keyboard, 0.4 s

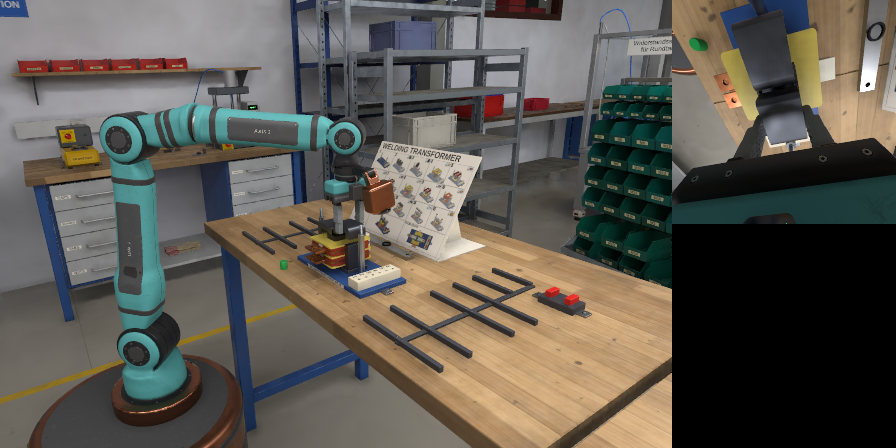R 22 371 1112, 0 100 0, 84 0 55, 50. Base. Camera 495, -1 31 95, 100 3 0

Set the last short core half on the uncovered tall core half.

> a3 f9 w3 x10
